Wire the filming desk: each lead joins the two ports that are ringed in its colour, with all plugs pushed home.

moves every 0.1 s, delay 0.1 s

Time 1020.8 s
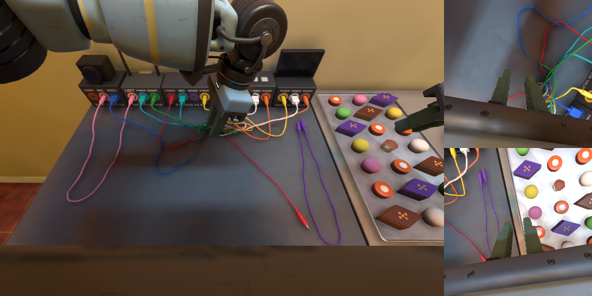C555 R585561306500594534600500501019e642528238 L496577312469594484454500589024e440513297 E500555

L530502476500464499500
L530502477500464499500
L530502477500465500500
L531503477500464500500
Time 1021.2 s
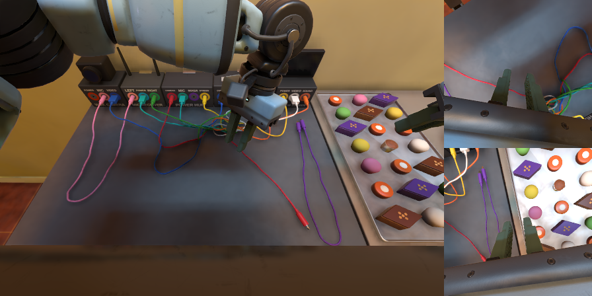C555 R585561306500594534600500501019e642528238 L509578302481594471416500554024e446514297 E500555

L531504478500464500500
L531504478499464500500
L532504478499465499500
L535504476500465499500
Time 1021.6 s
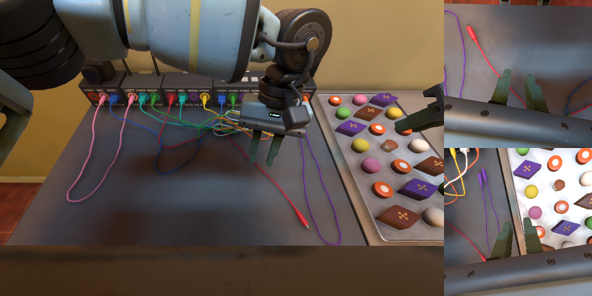C555 R585561306500594534600500501019e642528238 L521579293496594465401500510024e449514296 E500555

L537506474500465500500
L537513473500472500500
L533521475500480500500e521508497
L521524481500488500500e516514500
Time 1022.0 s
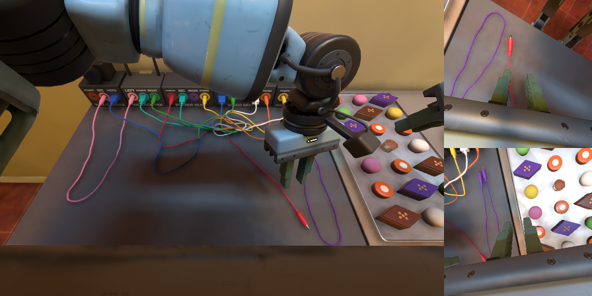C555 R585561306500594534600500501019e642528238 L537584282511594468406500466024e457513294 E500555

L510521489e507518503
L503512496500499499500e500512503
Le500504501
L500500501
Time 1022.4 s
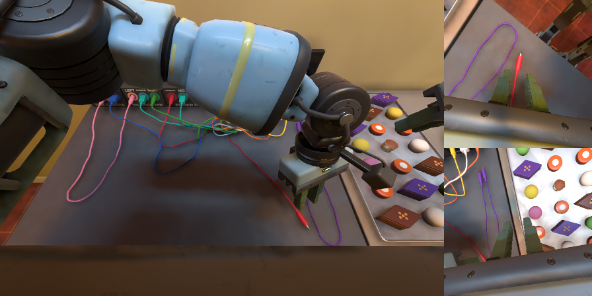C555 R585561306500594534600500501019e642528238 L541591278514594469409500459024e459518295 E500555

hold
L500501500500500500497
L500507497
L501515494
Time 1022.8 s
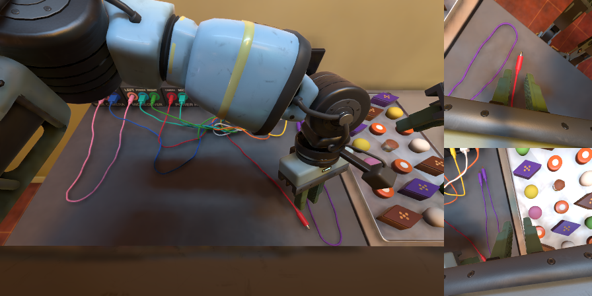C555 R585561306500594534600500501019e642527238 L541592278514594469409500459021e459518295 E500555

Re500499500 L502523491e504520503
L502528490e503527504
L502524492e504519502
Re499498500 L502515495
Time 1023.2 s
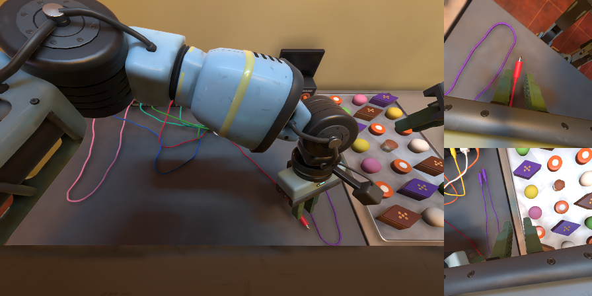C555 R585561306500594534600500501019e642528238 L542602274514594468409500459021e461527296 E500555

L501507497
hold
hold
L500500501500500500479
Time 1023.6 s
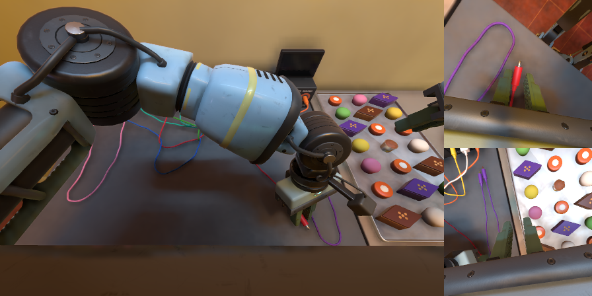C555 R585561306500594534600500501019e642527238 L542604273514594469409500459021e461527296 E500555

hold
hold
L500500500
hold
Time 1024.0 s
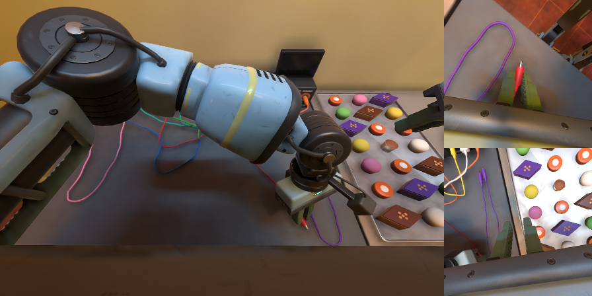C555 R585561306500594534600500501019e642527238 L542604273514594469409500459011e461527296 E500555

hold
L500491500
L500481500
L498467501500502500500
L494457502500504501500
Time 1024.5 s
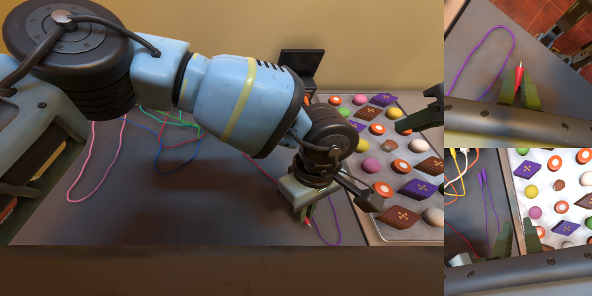C555 R585561306500594534600500501019e642527238 L542596274514594469408500460011e460523296 E500555

L485454506500509500500
L473460511499515500500
L460473518499521500500
L452487522500526501500
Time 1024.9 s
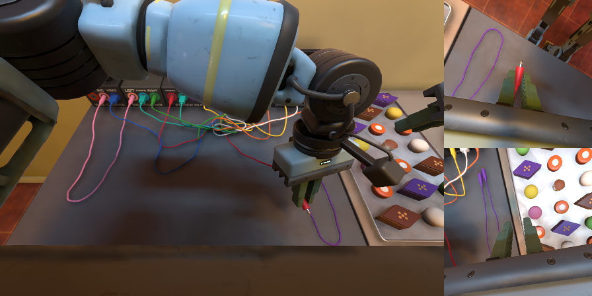C555 R585561306500594534600500501019e642527238 L531580278507594466402500480011e450517297 E500555

L448496523500531501500
L448499524500535501500
L448500525500537501500
L448501525501538501500
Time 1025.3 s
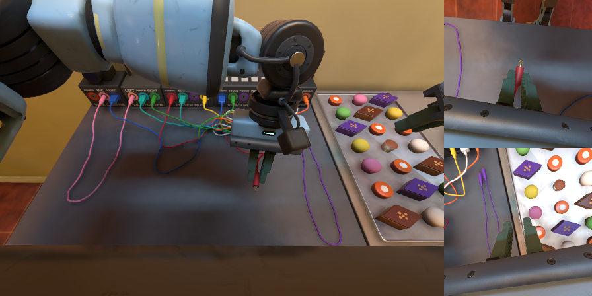C555 R585561306500594534600500501019e642527238 L509578288490594467404500529011e438519299 E500555

L447501525501538501500
L448501526500537501500
L449501527500537500500
L450501527501537500500e470491494
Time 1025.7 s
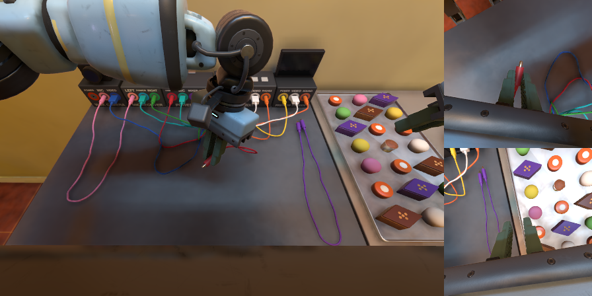C555 R585561306500594534600500501019e642527238 L487579299475594477434500575011e425520298 E500555

L450500527501538501500e468482490
L450499526500538501500e465488489
L450499527500537501500
L450500527500537501500
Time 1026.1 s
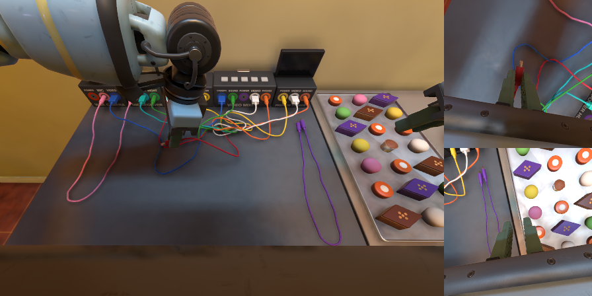C555 R585561306499594534600500501019e642527238 L462579312466594497490500599011e409516294 E500555

L451500527500537500500
L452500527500538500500
L452500527500538501500e457502476
L453500527501537501500
